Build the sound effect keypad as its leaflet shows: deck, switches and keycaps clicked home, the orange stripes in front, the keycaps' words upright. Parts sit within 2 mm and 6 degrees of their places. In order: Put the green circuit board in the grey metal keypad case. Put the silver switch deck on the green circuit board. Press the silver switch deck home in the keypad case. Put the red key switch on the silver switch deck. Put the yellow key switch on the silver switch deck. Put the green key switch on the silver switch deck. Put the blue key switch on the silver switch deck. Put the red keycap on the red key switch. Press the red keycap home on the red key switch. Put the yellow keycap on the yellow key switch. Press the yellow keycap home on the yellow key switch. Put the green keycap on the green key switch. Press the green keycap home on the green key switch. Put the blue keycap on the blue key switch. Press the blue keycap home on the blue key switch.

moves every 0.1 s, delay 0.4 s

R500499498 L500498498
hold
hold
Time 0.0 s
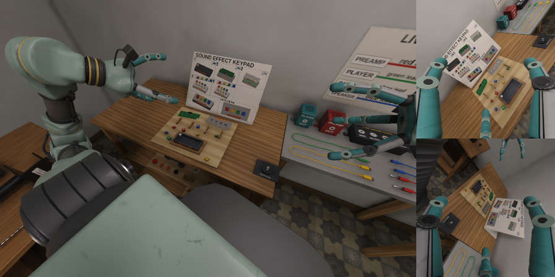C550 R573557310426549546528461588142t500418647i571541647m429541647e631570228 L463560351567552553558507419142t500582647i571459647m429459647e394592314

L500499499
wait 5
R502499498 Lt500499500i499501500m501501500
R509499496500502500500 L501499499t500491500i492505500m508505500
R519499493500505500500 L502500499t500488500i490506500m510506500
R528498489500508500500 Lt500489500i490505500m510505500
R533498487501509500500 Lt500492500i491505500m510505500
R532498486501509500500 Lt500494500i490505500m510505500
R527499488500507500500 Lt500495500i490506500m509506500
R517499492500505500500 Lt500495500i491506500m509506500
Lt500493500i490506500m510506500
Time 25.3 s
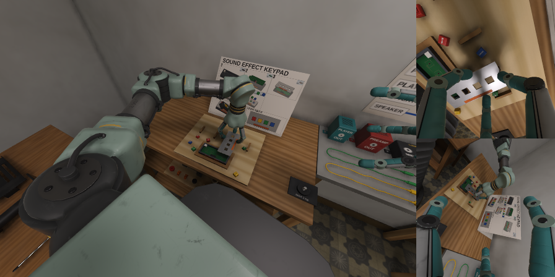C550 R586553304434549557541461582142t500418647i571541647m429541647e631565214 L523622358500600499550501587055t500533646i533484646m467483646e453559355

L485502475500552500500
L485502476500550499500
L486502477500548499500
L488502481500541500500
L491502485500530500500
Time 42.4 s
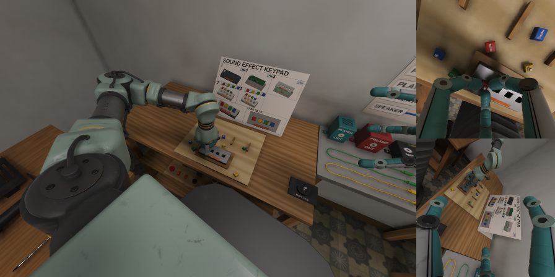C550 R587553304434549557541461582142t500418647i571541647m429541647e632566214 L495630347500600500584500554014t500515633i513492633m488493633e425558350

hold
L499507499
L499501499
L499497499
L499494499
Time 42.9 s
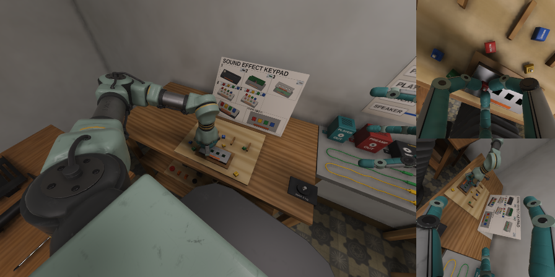C550 R587553304434549557541460582142t500418647i571541647m429541647e632566215 L495631347501600501584499554014t500515631i514492631m488492631e426559351

L499494499
hold
L499496498
hold
hold
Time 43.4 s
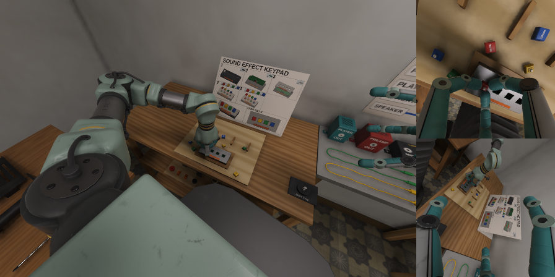C550 R587553304434549557541461582142t500418647i571541647m429541647e632566214 L495631347500600500584500554014t500515632i514492632m488493632e426559350

L500500499
L500501499t500495497i492504495m507504495
L500501499t500498499i497501499m503501499
Lt500501500i501500500m499500500
Lt500503500i502499500m498499500
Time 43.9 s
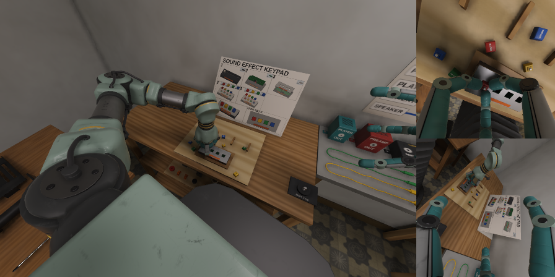C550 R587553304434549557541461582142t500418647i571541647m429541647e632565214 L495630347500600500584500554014t500515632i514493632m488493632e425558350

Lt500504500i503498500m496498500
Li503498500m496498500
Lt500502500m497498500
Li501499500
L499498499
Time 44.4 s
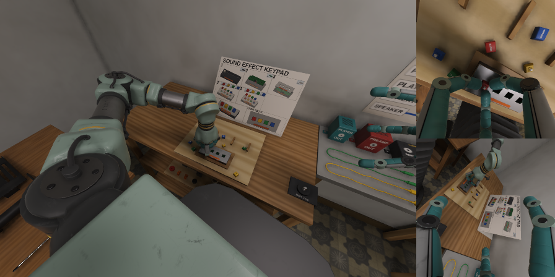C550 R587553304434549557541461582142t500418647i571541647m429541647e632565214 L495630347500600500584500554017t500517632i515492633m487493633e425559350

L499493499
L500487500t500504500i503498500m496498500
L505485502501497500500t500505500
L512486505501493500500i503498500e512494505
L524491510500486500500e525498508
L535495515500481500500e536501510
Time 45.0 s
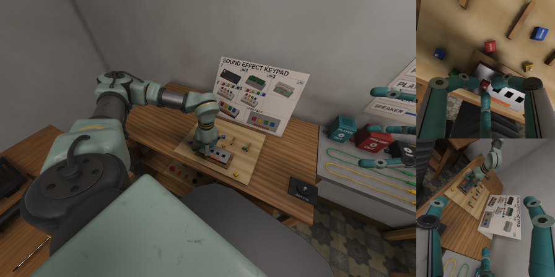C550 R586553304434549557541461582142t500418647i571541647m429541647e632566214 L495629347500600500584500554023t500520632i517490633m483490633e425558350

L542501518500477500500
L542505518500476500500
L533509514500481500500
L522509509501487500500
L511506504
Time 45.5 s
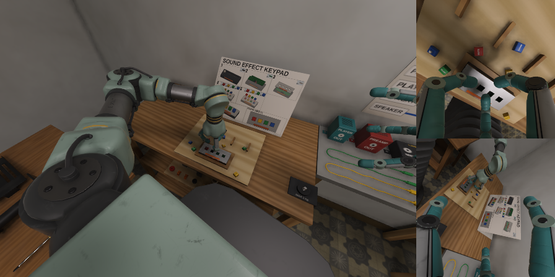C550 R587553304434549557541460582142t500418647i571541647m429541647e632566214 L504626351500600500573500568032t500524632i521488633m480488633e433557352

L504502501501497499500
L500500500500499499500
hold
hold
L499503500
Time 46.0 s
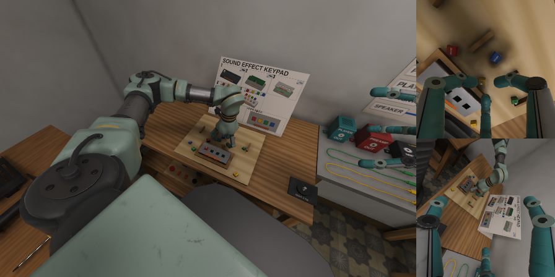C550 R586553304434549557541461582142t500418647i571541647m429541647e631566214 L516629356499600501555500583032t500524632i521488633m480488633e446560354

L499507500
L499511499
L499511499
L499509499
L500506499
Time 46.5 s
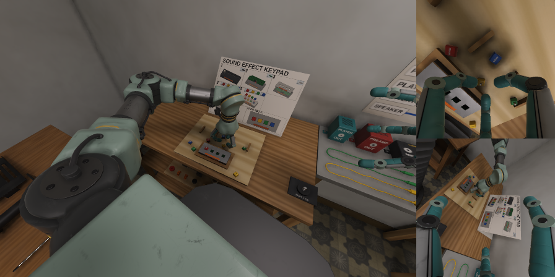C550 R586553304434549557541461582142t500418647i571541647m429541647e631566214 L516630357500600501555499584032t500524632i521488633m480488633e446561354

L500503499
hold
hold
Lt500496500i497502500m503502500
Lt500497500i497502499m503501499
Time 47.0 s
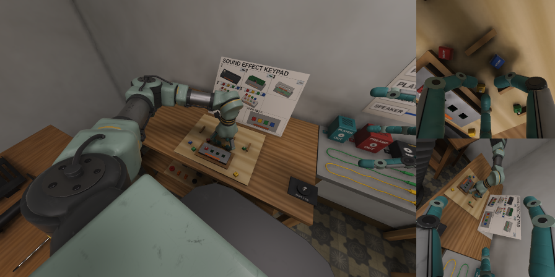C550 R586553304434549557541461582142t500418647i571541647m429541647e631566214 L516635357500600501555499584032t500524632i521488633m480488633e446564354

Lt500497500i497502500m503501500
Li498501499m502501499
Lt500498500i497501500m502502500
Lt500496500i496502500m504503500
Lt500496500
Lt500496500i496503500m504502500
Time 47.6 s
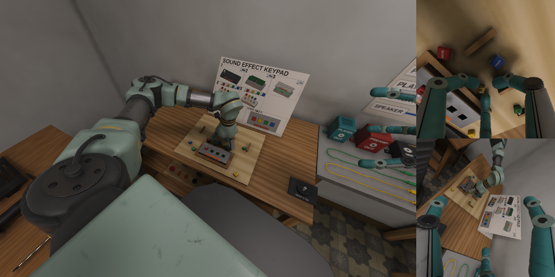C550 R586553304434549557541461582142t500418647i571541647m429541647e632566214 L516635357500600501555499584025t500521632i518490632m482490632e446564354

Lt500496500i500500499m499499500
Lt500496500i500499499m499499500
Lt500496500
Lt500496500
Lt500496500
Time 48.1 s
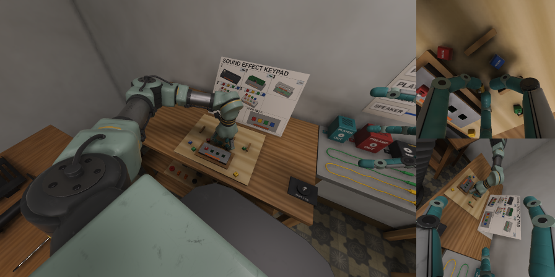C550 R586553304434549557541461582142t500418647i571541647m429541647e632566214 L516635357500600501555499584017t500516632i515492633m485492633e446564354

Lt500496500
Lt500496500
Lt500496500
Lt500499499i498501499m503501498
Lt500498498i495503498m506503497
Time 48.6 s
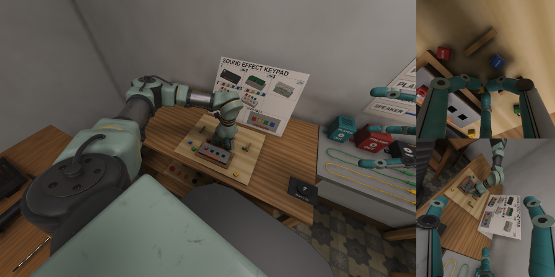C550 R586553304434549557541461582142t500418647i571541647m429541647e631566214 L516635357500600501555499584014t500509632i515491632m484491633e446564354

Lt500498500i496502500m504502500
Lt500499500i499501499m502500499
Lt500498499i496501497m504501497
Lt500497497i493503495m507503495
hold
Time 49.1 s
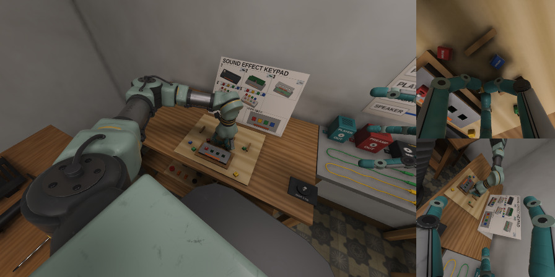C550 R586553304434549557541461582142t500418647i571541647m429541647e631566214 L516635357500600501555499584010t500505631i515492632m485493632e446564354

Lm507502496
hold
L500499502
L500499504t500499499
L501499505
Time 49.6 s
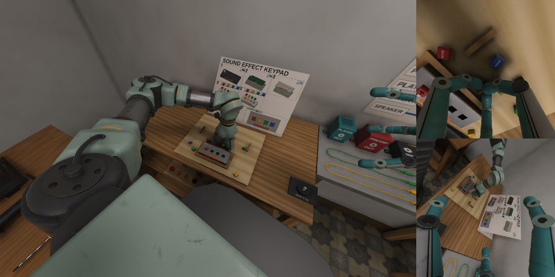C550 R586553304434549557541461582142t500418647i571541647m429541647e631566214 L516635357500600501555499584007t500503630i515493632m485494632e446564354

L501498505i495501497m505501497
Lt500499500i498500499m502500499
Lt500501500i501500500m499500500
Lt500503500i502499500m498499500
Lt500504500i503498500m497498500
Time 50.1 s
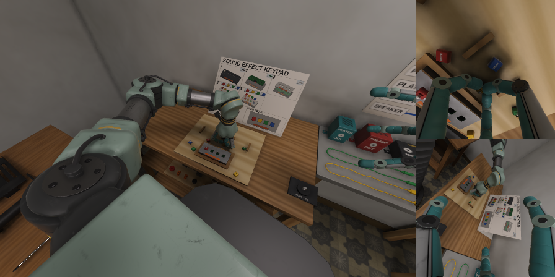C550 R586553304434549557541461582142t500418647i571541647m429541647e632566214 L516635358500600500555500584007t500503630i515493632m485494632e447564354

Lt500515502i508495501m492494501
Lt500518503i508494501m492494501
Li504496500m496496500
Li500499500m500499500
Lt500503500
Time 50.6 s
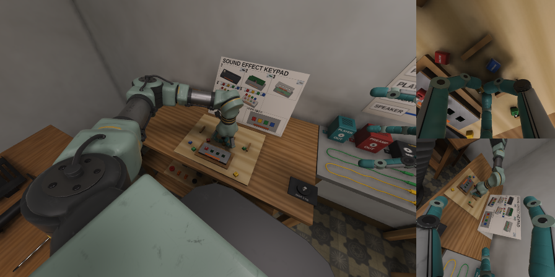C550 R586553304434549557541461582142t500418647i571541647m429541647e631566214 L516635359500600501555499584013t500506630i517492632m483493632e447564354

hold
Li499500500m501500500
hold
hold
L499493499
L499486499t500497500i497502500m503501500
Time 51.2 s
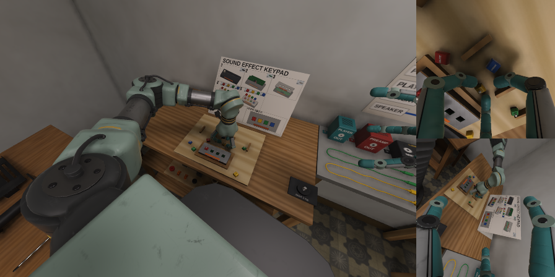C550 R586553304434549557541461582142t500418647i571541647m429541647e631566214 L516635359500600501555499584032t500524633i521488632m479488632e447564354

L498479497t500495498i493504497m507504497
L496479494t500498500i498501500m502501500
L495487492t500495497i493504496m507504496
L495498492t500501501i502499502m498499502
hold
L497502497
hold
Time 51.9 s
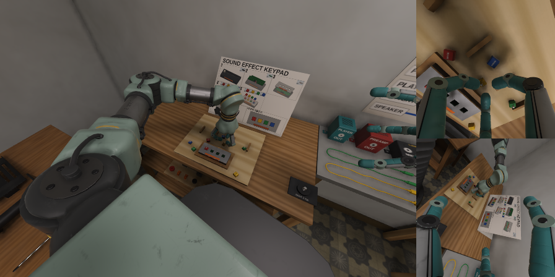C550 R586553304434549557541461582142t500418647i571541647m429541647e631566214 L516629358500600501555499584023t500520632i517490631m483490631e446561354

L499499499
hold
L500500499
L500503499
L500507498
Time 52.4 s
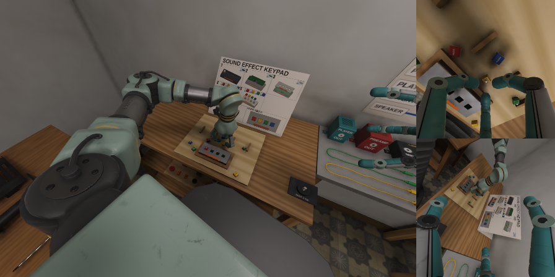C550 R586553304434549557541461582142t500418647i571541647m429541647e632566214 L514629356500600501555499584026t500521632i518490633m482490633e445561354

L499510498
L499511499
L499509500
L500506500
L500503499
hold
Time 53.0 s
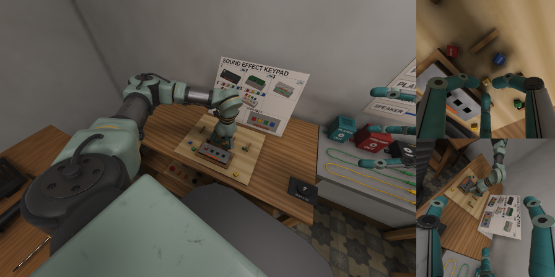C550 R586553304434549557541461582142t500418647i571541647m429541647e631566214 L514632356500600501555500584026t500521632i518490633m482489633e445562354

hold
Lt500495500i496502500m504502500
Li495503500m505503500
Lt500495500
Lt500496500i495503499m505503499
Lt500496500i495503500m505503500
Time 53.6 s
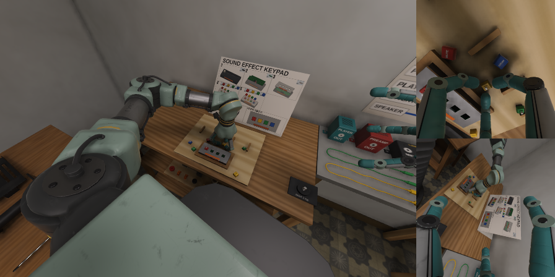C550 R586553304434549557541461582142t500418647i571541647m429541647e631566214 L514635356500600501555499584026t500521632i518490633m482489633e445564354

Lt500499500i495503500m502501500
Lt500499498i497502497m503502497
Lt500496496i493504494m507504494
Lt500493495i491505492m510505492
L499496499i491504493
